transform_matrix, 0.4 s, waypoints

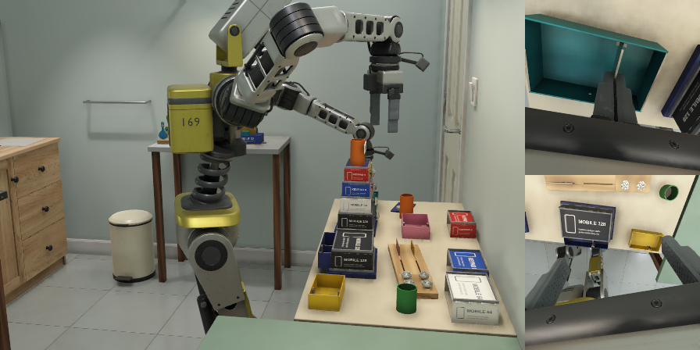R 362 -293 376, 0 0 -100, 0 -100 0, 110. L 507 293 53, 1 0 -100, -38 -93 0, 1. Base. Camera -120 -1643 577, 14 97 -22, 99 -15 -2
right matrix: 1.000 -0.002 0.000 0.362 -0.002 -1.000 0.000 -0.293 0.000 0.000 -1.000 0.376; gripper: 0.110
left matrix: 0.926 -0.377 0.014 0.507 -0.377 -0.926 -0.003 0.293 0.014 -0.002 -1.000 0.053; gripper: 0.001
base: 0.000 0.000 0.000

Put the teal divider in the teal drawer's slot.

right matrix: 1.000 -0.002 0.001 0.362 -0.002 -1.000 0.000 -0.293 0.001 0.000 -1.000 0.376
left matrix: 0.926 -0.377 0.013 0.507 -0.377 -0.926 -0.003 0.292 0.013 -0.003 -1.000 0.043; gripper: 0.000
